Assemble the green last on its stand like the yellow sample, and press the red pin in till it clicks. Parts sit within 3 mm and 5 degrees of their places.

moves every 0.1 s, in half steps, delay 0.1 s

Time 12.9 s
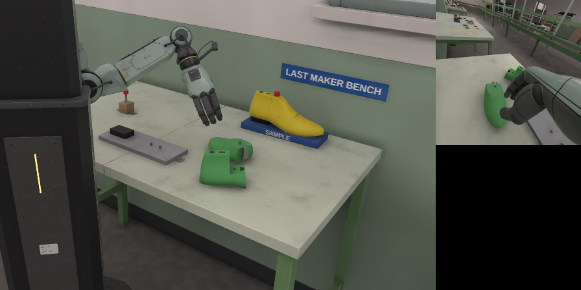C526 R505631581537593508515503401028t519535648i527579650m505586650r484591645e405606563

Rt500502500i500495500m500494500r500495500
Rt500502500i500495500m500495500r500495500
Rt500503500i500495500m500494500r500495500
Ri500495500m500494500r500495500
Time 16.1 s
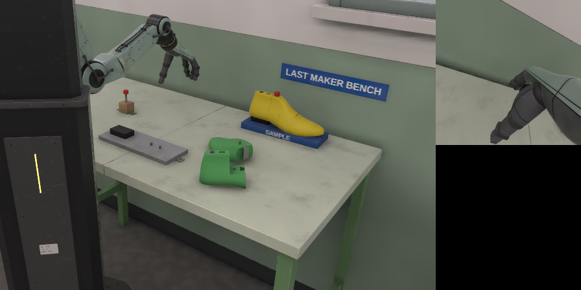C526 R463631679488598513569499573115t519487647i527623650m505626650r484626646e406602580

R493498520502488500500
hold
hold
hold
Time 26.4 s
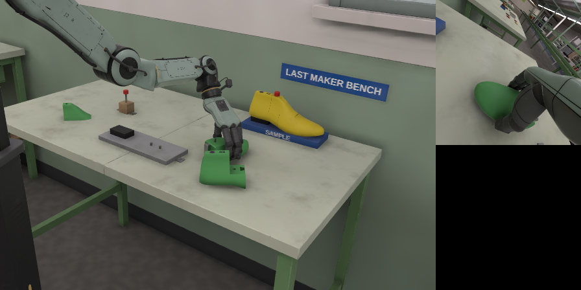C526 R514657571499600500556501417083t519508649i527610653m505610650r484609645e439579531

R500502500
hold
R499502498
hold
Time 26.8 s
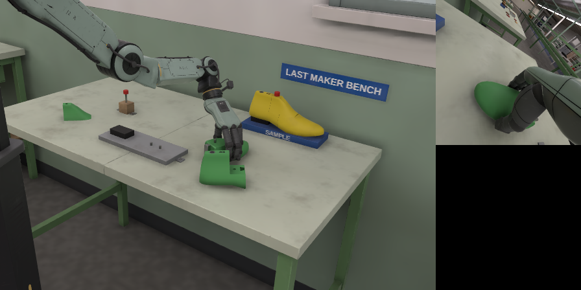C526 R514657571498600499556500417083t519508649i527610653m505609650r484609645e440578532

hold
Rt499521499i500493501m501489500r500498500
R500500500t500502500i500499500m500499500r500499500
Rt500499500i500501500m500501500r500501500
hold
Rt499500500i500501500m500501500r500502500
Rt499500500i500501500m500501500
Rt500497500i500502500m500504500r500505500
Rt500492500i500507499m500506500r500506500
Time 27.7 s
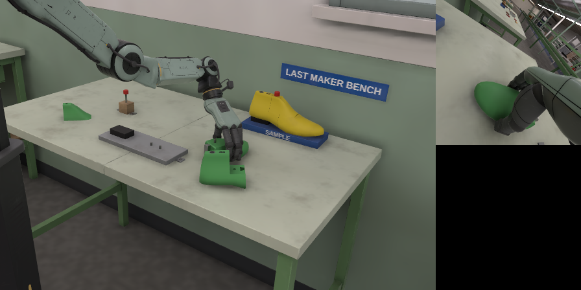C526 R515657571498600499556500417089t519505649i527612653m505612650r484611645e440578532

Rt501491500i500509498m500504500
R500494500i500509498
R497468499t500495500i500507498m500503500r500504500
R500442500500496500500t500494500i500504499m500506500r500507500
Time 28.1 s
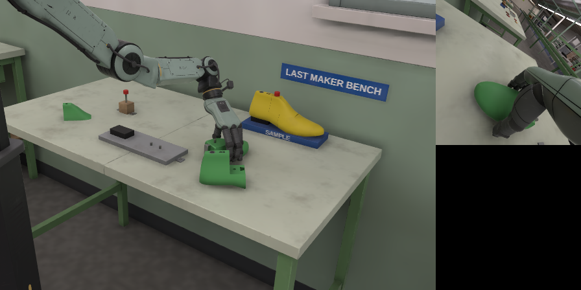C526 R514654571498600499556500417106t519495649i527622650m505617650r484617645e439579531

R508434507500476500500t500492499i500503499m500509500r500508500
R515436513501456502500r500507500
R518438516501444502500
R521440517500438500500
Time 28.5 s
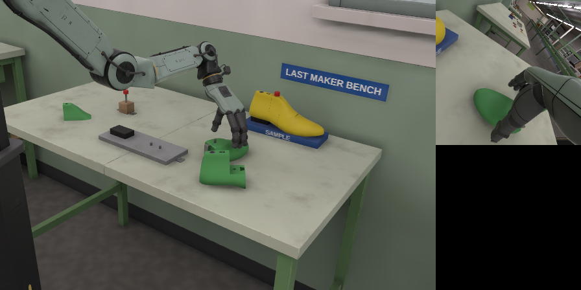C526 R517640573497600499577501436115t519487648i527624650m505626650r483626645e435585526

R520444519500436500500
R520444519502438499500
R521444517502438499500
R518446516502438499500
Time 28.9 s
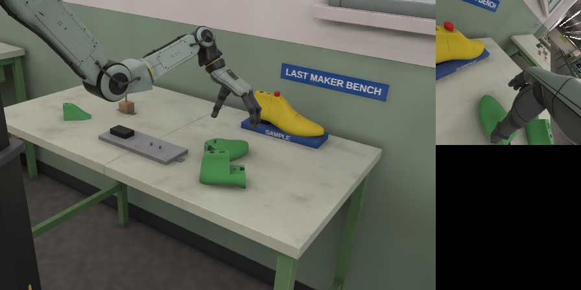C526 R521629577498600498596501474115t519487647i527624650m505626650r484627645e434589520

R515448513502438499500
R511450510502438499500
R510452507503438501500
R504452503503438501500
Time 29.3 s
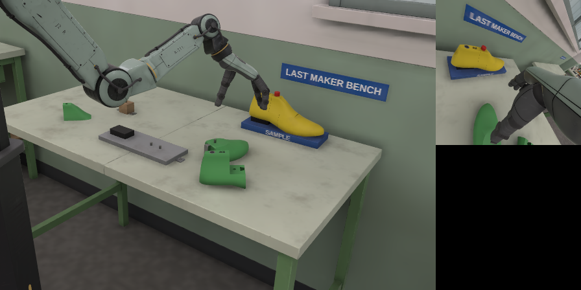C526 R524617580500600498598501522115t519487647i527624650m505626650r484627645e436590516

R494454496503438501500
R482458486503438501500
R467470471503438501500
R455484461501438502500
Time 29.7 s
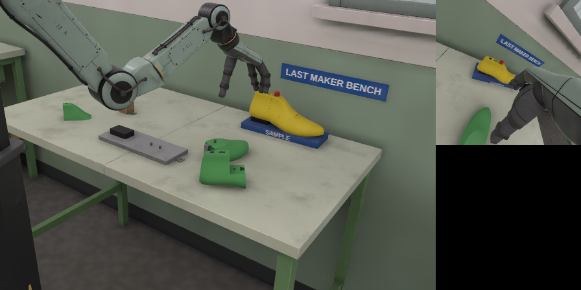C526 R521607577501600499572500569115t519487647i527624650m505626650r484627645e439591510

R455506461501438502500
R463526469502438504500
R475542481500438504500
R486554489500438504500
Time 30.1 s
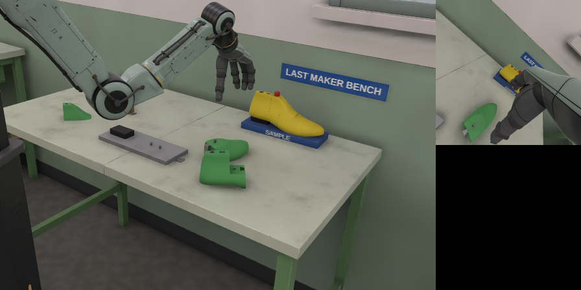C526 R513610570502600500538499593115t519487647i527624650m505626650r484627645e440593503

R496562495500438504500
R502566499499440503500
R503566501501442502500
R504562503501446502500
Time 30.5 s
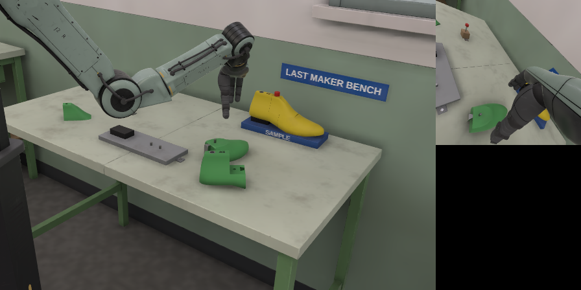C526 R512625570500600500485500599115t519487647i527624650m505626650r484627645e447588504

R504558503501450502500
R504554503500454500500
R503548501500462500500
R501538502500472500500
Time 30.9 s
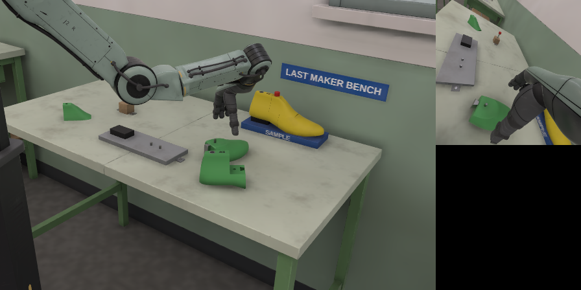C526 R513636570500600500455500589115t519487647i527624650m505626650r484627645e456580508

R500528500500484500500
R500512500499494498500
R500502500
hold
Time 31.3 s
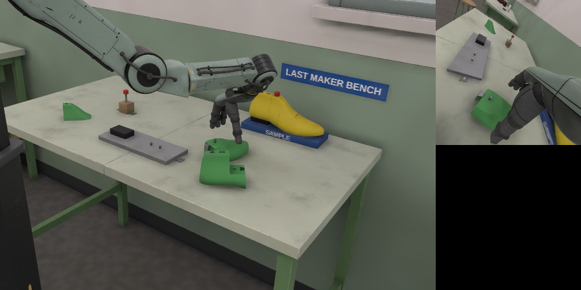C526 R513641570500600500445500584115t519487647i527624650m505626650r484627645e458577510

hold
R501518502
R501538502502500499500
R501552502
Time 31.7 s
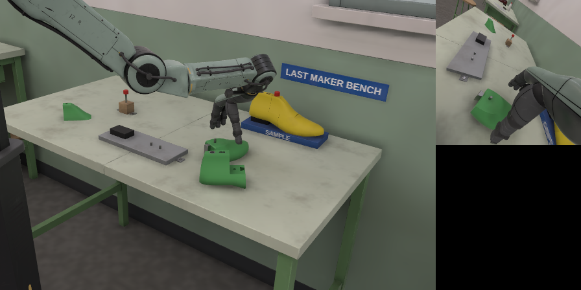C526 R513644571500600500446500584115t519487647i527624650m505626650r484627645e458577510

R500558500
R500550500
R500534500
R500516500
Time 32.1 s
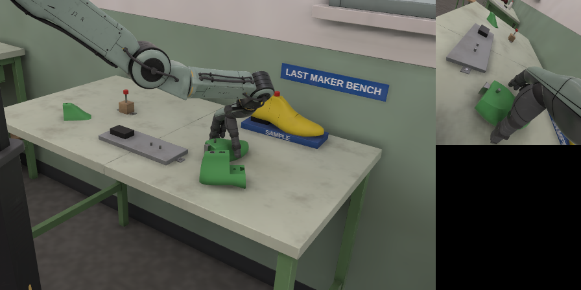C526 R514656571500600500446500584115t519487647i527624650m505626650r484627645e461573511

hold
hold
Rt500506501i500498500m500498500r500498500
Rt500509501i500495500m500495500r500495500
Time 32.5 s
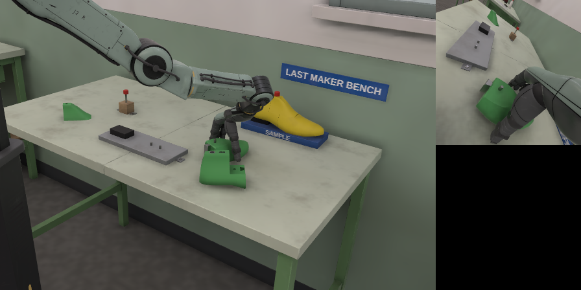C526 R514657571500600500446500584115t519487647i527624650m505626650r484627645e461573511

Rt500508501i500496500r500495500
R500500500t500506500i500500499m500495500r500495500
Rt500505500i500504498m500495500r500495500
Rt500505500i500505498m500495500r500495500
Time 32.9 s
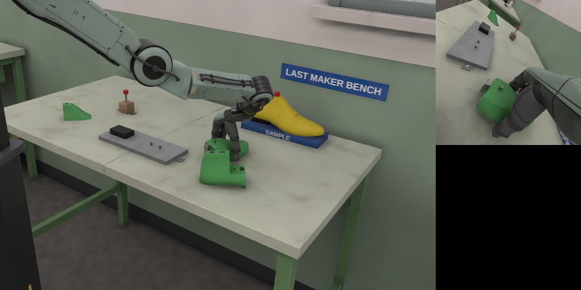C526 R514657571500600500446500584101t520497649i527614652m505620650r484620645e461573511

Rt500506500i500510497m500495500r500495500
Rt500501500m500495500r500495500
Rm500495500r500495500
Rm500495500r500495500
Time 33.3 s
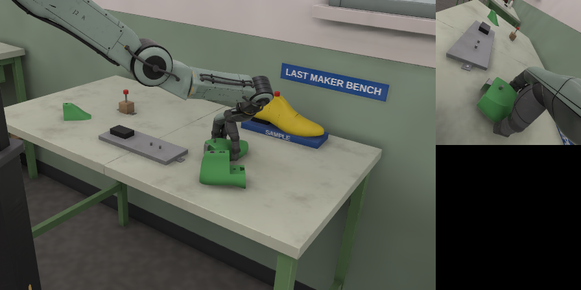C526 R514657571500600500446500584096t520501648i527618651m505614650r484614645e461573511

Rt500499500m500495500r500495500
Rm500495500r500495500
Rm500495500r500495500
Rm500495500r500495500
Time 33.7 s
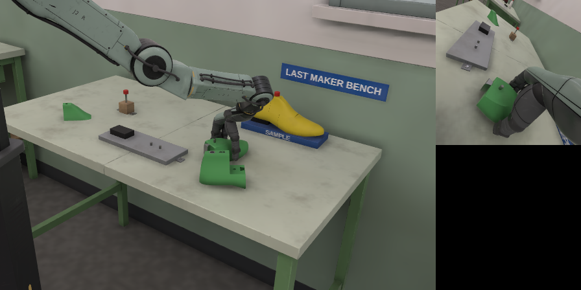C526 R514657571500600500446500584095t520499648i527619651m505607650r484608645e461573511

Rt500502500i500504499m501500500r500503500
Rt500512501i500499500m500498500
Rt501527500i500490502m500494499
Rt502541497i500480504m500488499
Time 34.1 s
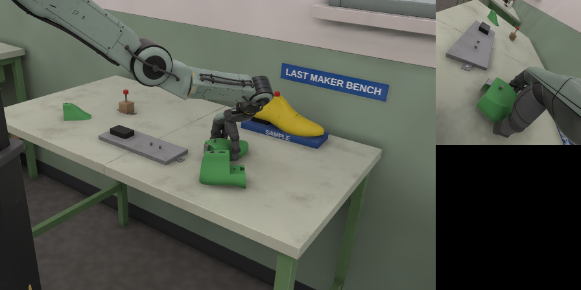C526 R514657571500600500446500584092t520502649i527619651m505607650r484609645e461573511

Ri500482503m500485498
Rt500535496i500484501m501477498r500499500
Rr500498500
Rt500536495i500486500m501479497
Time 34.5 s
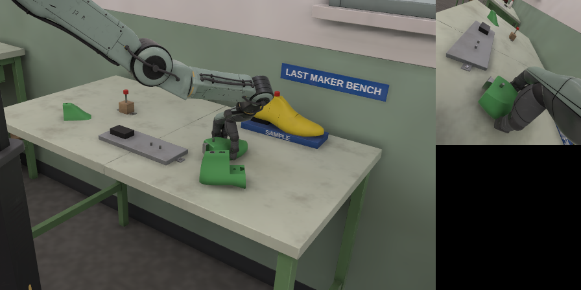C526 R513657571500600500446500584083t521507649i527610653m504608650r484610645e461573511

Rt500538495m501482497
R502496499
R503472501
R503446501500502500500i499487501m501479497
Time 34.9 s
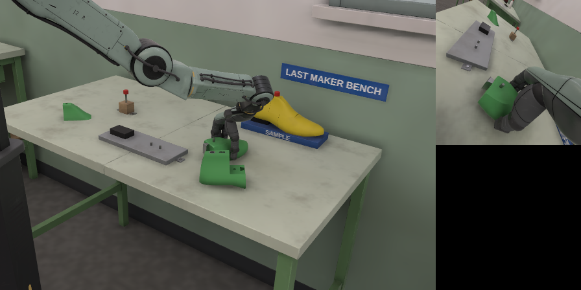C526 R514655571500600500446500584082t521508649i527609652m504610650r484608645e461574511

R494446501500508500500
R479458499501514502500
R475466498501518502500
R476468500500518500500
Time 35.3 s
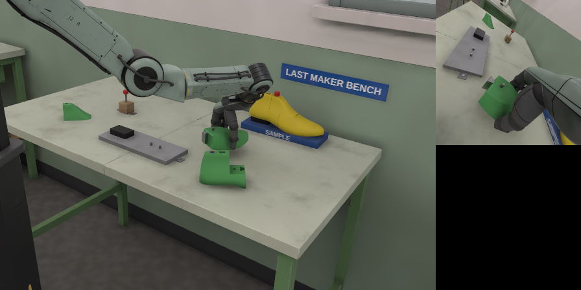C526 R511645571500600501452500588082t521508649i527609652m504609650r484608645e453583507

R466472503498522501500
R453476504498526501500
R446480503501528502500
R441482501501530502500
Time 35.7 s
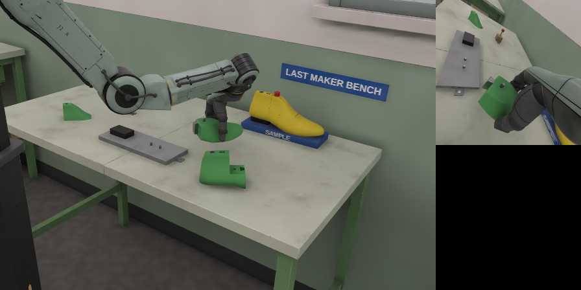C526 R503640571500600500469500595082t521508649i527609652m504609650r484608645e440593503

R431484504500534500500
R421486506500536500500t498536495
R410488507500540500500
R401492506500546500500
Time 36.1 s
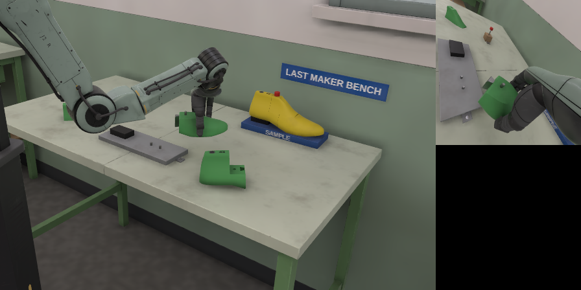C526 R487637572500600500496500600082t520508649i527609652m504610650r484608645e420603496

R399498505501548502500m502478497r501494500
R403506506501548502500
R414520505501548502500
R426536502501546502500r500498500
